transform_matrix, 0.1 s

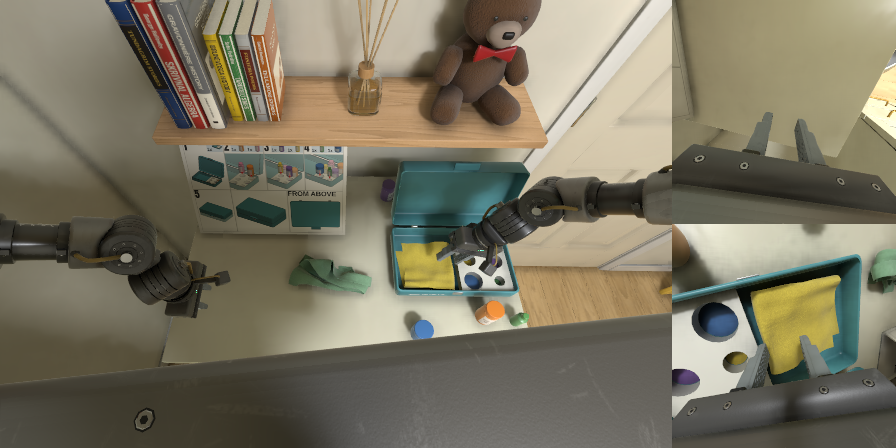R 420 -336 854, 4 34 -94, 11 93 35, 44. L 368 281 887, 14 1 -99, -98 15 -13, 32. Base. Head -6 60. Camera 117 -6 1619, 49 -5 -87, -10 -99 0
right matrix: -0.993 0.109 0.042 0.420 0.117 0.932 0.344 -0.336 -0.002 0.347 -0.938 0.854; gripper: 0.044
left matrix: -0.145 -0.980 0.137 0.368 -0.989 0.147 0.007 0.281 -0.027 -0.135 -0.990 0.887; gripper: 0.032
base: 0.000 0.000 0.000
head: -0.101 1.052

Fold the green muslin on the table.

right matrix: -0.993 0.109 0.042 0.418 0.117 0.932 0.344 -0.348 -0.001 0.346 -0.938 0.888
left matrix: -0.145 -0.980 0.138 0.368 -0.989 0.147 0.007 0.281 -0.028 -0.135 -0.990 0.887
